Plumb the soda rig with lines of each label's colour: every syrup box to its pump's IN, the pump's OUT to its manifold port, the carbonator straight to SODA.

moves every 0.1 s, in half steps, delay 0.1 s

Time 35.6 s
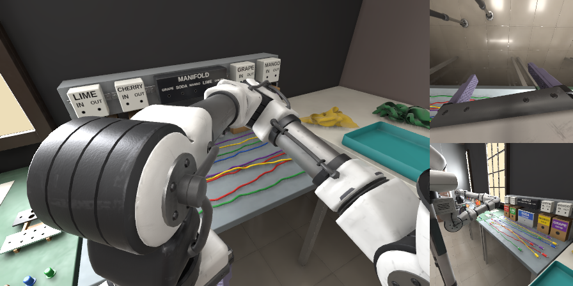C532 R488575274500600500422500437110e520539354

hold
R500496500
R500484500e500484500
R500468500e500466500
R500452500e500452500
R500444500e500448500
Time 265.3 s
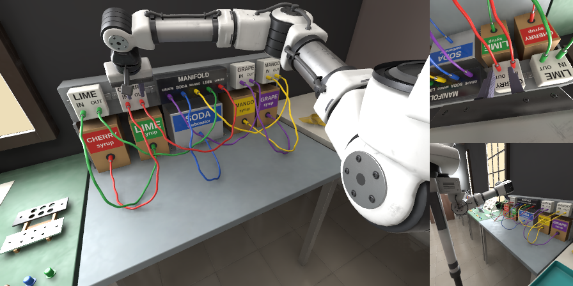C532 R438547405474579556409500458028e540508377

R624476454489502495500e605502502
R624478454490500493500e605494492
R623478455490500493500e608492484
R621478454491500496500e607496478
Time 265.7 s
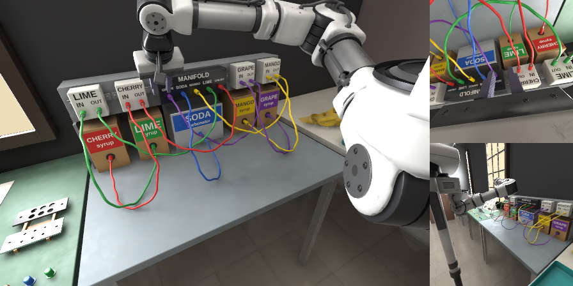C532 R462541395476583551409500458028e561508378

R621478454489502495500
R624476454489502495500
R624476454489500495540e609494454
R624478454491500496500e610496445
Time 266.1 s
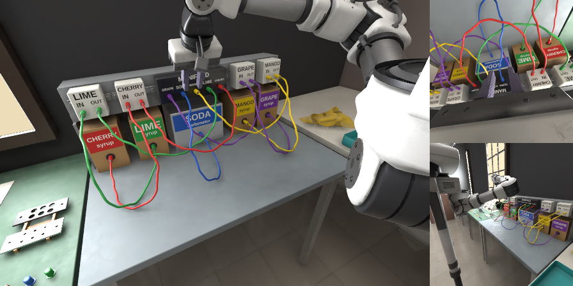C532 R487537386479586546409500458028e582508373

R615478455492500494500
R575486471493500495500
hold
R503500499
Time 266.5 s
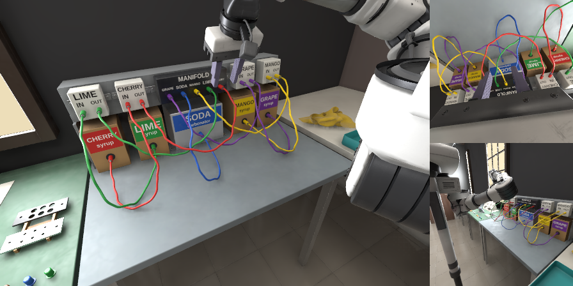C532 R505533379481589542409500458050e601509364

hold
hold
hold
hold
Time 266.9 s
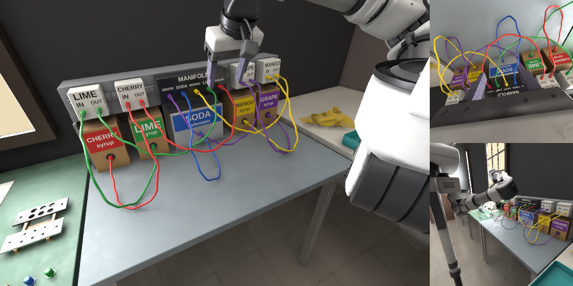C532 R505533379481589541409500458068e601509364

hold
hold
hold
hold
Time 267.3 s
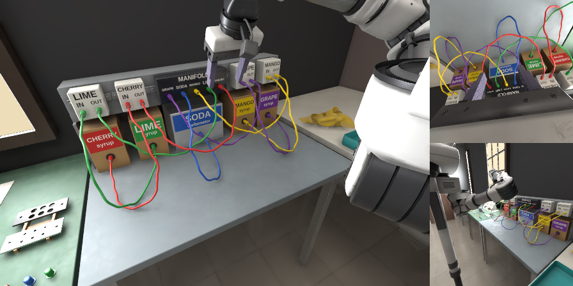C532 R505533379481589541409500458068e601509364

hold
hold
hold
hold
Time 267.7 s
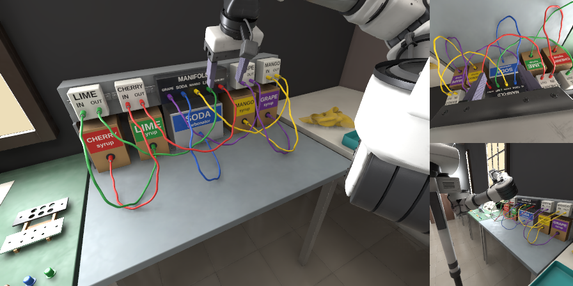C532 R505533379481589541409500458068e601509364

done
